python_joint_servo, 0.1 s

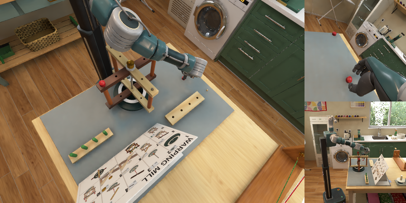R joints 69 24 -101 50 130 -54 -89, 592 -61 55, 0 0 -100, -9 100 0, 35, tips 15 22 125, 22 72 126, 4 72 125, -12 72 122, -28 74 109. Torso joints 899. Base. Camera 584 -604 726, -11 41 -91, 89 44 9
arm.servo_j([1.201, 0.412, -1.769, 0.878, 2.266, -0.938, -1.556])
arm.gripper.move(0.035)
arm.move_thumb(0.015, 0.022, 0.125)
arm.move_index(0.022, 0.072, 0.126)
arm.move_middle(0.004, 0.072, 0.125)
arm.move_ring(-0.012, 0.072, 0.122)
arm.move_little(-0.028, 0.074, 0.109)
torso.move(0.899)
base.move(0.000, 0.000, 0.000)

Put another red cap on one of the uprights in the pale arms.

arm.servo_j([1.195, 0.412, -1.768, 0.878, 2.264, -0.935, -1.558])
arm.move_thumb(0.015, 0.022, 0.124)
arm.move_ring(-0.013, 0.072, 0.121)
